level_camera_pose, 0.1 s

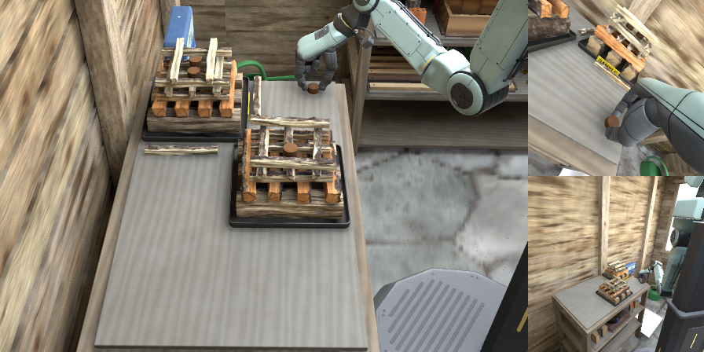R 133 982 1381, 0 100 0, -100 0 1, 12, tips 20 34 149, 21 77 150, 8 52 85, -13 48 75. Base. Camera 1015, 1 69 73, 100 -1 0
R533745595500600500400500501012t500500500i500500500m500500500r500500500 B500500500

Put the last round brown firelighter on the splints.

R533742595500600500400500501000t501513497i502488497m500500497r500500498
